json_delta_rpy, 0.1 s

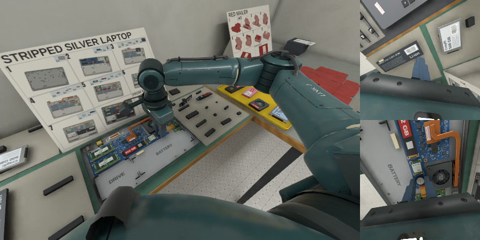R 424 -70 27, 0 0 -100, 95 31 0, 23. L 368 369 110, -1 0 -100, 92 -38 -1, 0. Base. Head -20 46. Camera 105 -27 405, 66 -24 -72, -34 -94 0

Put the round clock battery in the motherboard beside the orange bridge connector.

{"right": {"position": {"x": 0.0, "y": 0.0, "z": 4.0}}}
